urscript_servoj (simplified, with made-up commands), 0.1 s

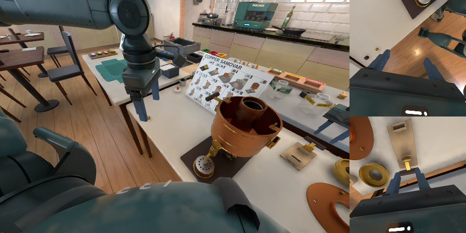R joints 93 43 -102 47 -82 84 -137, 589 -431 121, 0 0 -100, 64 77 0, 40. L joints 143 52 -121 125 123 -84 -18, 330 200 282, 0 0 -100, -99 -15 0, 90. Torso joints 315. Base. Head 22 45. Camera 105 30 506, 66 26 -70, 37 -93 0
right: servoj([1.6155, 0.7531, -1.7737, 0.8175, -1.4313, 1.4656, -2.3933])
right: rq_move(162)
left: servoj([2.4984, 0.8996, -2.1060, 2.1894, 2.1504, -1.4693, -0.3136])
left: rq_move(47)
set_torso([0.315])
set_base([0.000, 0.000, 0.0000])
set_head([0.3806, 0.7800])

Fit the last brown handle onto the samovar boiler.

right: servoj([1.5783, 0.7469, -1.7725, 0.8059, -1.4325, 1.4310, -2.3981])
right: rq_move(161)
